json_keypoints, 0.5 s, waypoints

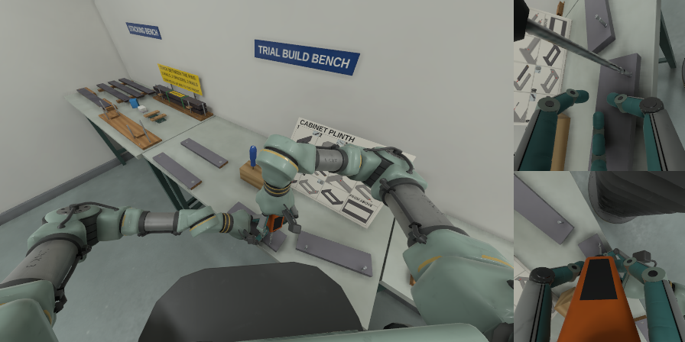R 349 -67 170, 1 0 -100, 20 98 0, 36, tips 0 -29 145, 27 14 145, -15 11 145. L 399 -55 35, 17 -80 -57, -91 10 -41, 31, tips 0 21 144, 23 -13 146, -19 -12 145. Base. Camera 104 -5 622, 70 -5 -71, -7 -100 0
{"right": {"points": [348.5, -67.3, 290.4, 343.6, -94.8, 170.4, 354.7, -40.1, 170.4], "thumb": [0.0, -28.7, 145.3], "index": [27.2, 14.1, 145.3], "middle": [-14.5, 11.1, 144.9]}, "left": {"points": [378.1, 41.3, 104.0, 376.0, -52.3, 24.7, 422.0, -57.2, 45.6], "thumb": [0.0, 21.1, 143.9], "index": [23.0, -13.2, 146.4], "middle": [-18.8, -12.5, 145.0]}, "base": [0.0, 0.0, 0.000]}

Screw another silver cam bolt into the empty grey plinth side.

{"right": {"points": [348.8, -71.7, 299.1, 345.0, -91.0, 179.0, 353.7, -50.8, 179.3], "thumb": [0.0, 3.5, 128.3], "index": [-13.4, -7.3, 117.3], "middle": [18.7, -10.6, 113.9]}, "left": {"points": [378.9, 41.7, 99.6, 374.3, -51.0, 18.5, 425.7, -56.6, 41.6], "thumb": [0.0, 26.3, 146.0], "index": [23.2, -13.1, 146.4], "middle": [-22.1, -12.4, 145.9]}, "base": [-0.1, 0.0, 0.000]}
